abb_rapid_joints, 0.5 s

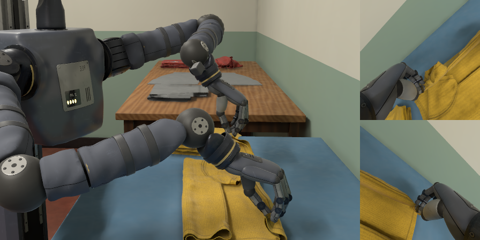R joints 59 35 -56 94 44 -59 27, 655 -114 56, 20 9 -98, 89 41 22, 0, tips 17 44 122, 22 58 126, 5 55 124, -12 52 122, -28 55 109. L joints 111 50 -107 130 65 -86 101, 465 185 123, -3 -1 -100, -95 -32 4, 0, tips 16 -44 123, 21 -57 126, 4 -54 124, -13 -51 122, -28 -53 109. Torso joints 550. Base. Camera 875 -950 438, -43 87 -23, 90 44 0
T_ROB_R: MoveAbsJ [58.6,34.8,-56.3,93.8,44.1,-59.3,26.6], vmax, fine, tool0;
T_ROB_R: g_MoveTo 0.0;
T_ROB_R: Set_thumb [17.1,44.5,122.1];
T_ROB_R: Set_index [21.5,58.4,125.6];
T_ROB_R: Set_middle [4.6,55.0,124.0];
T_ROB_R: Set_ring [-12.5,52.1,121.8];
T_ROB_R: Set_little [-27.5,54.6,109.3];
T_ROB_L: MoveAbsJ [111.1,49.5,-107.0,130.5,65.3,-86.5,100.9], vmax, fine, tool0;
T_ROB_L: g_MoveTo 0.0;
T_ROB_L: Set_thumb [16.1,-43.8,122.5];
T_ROB_L: Set_index [21.0,-56.7,125.5];
T_ROB_L: Set_middle [3.9,-53.7,124.1];
T_ROB_L: Set_ring [-12.5,-50.7,122.0];
T_ROB_L: Set_little [-28.0,-52.6,109.4];
Set_torso [550.0];
Set_base [0.0,0.0,0.0];

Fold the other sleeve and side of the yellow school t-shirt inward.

T_ROB_R: MoveAbsJ [52.5,38.5,-54.9,99.7,37.5,-52.6,30.5], vmax, fine, tool0;
T_ROB_R: Set_thumb [17.0,53.9,118.7];
T_ROB_R: Set_index [20.5,47.6,121.7];
T_ROB_R: Set_middle [4.6,52.0,123.0];
T_ROB_R: Set_ring [-12.5,51.1,121.8];
T_ROB_R: Set_little [-27.5,53.6,109.3];
T_ROB_L: MoveAbsJ [108.5,51.0,-109.9,138.0,58.6,-82.1,99.7], vmax, fine, tool0;
T_ROB_L: Set_thumb [17.0,-55.1,117.9];
T_ROB_L: Set_index [20.4,-47.0,122.0];
T_ROB_L: Set_middle [4.1,-51.4,123.0];
T_ROB_L: Set_ring [-12.6,-50.6,122.0];
Set_torso [551.4];
Set_base [0.1,0.0,0.0];
